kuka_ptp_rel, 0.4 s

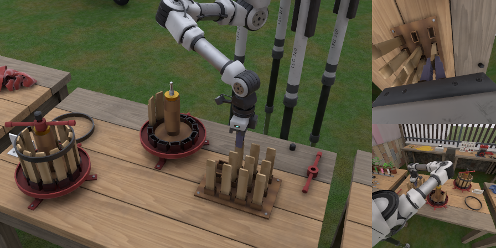R joints 9 106 -104 110 -80 72 158, 580 326 147, 0 0 -100, -87 -49 -1, 8. Torso joints 665. Base. Camera 1329 1016 1016, -48 -62 -62, -79 61 -1

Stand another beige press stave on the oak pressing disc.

PTP_REL {A1 0.67, A2 1.76, A3 2.30, A4 0.04, A5 2.40, A6 1.60, A7 -0.69}
GRIP(0.0)
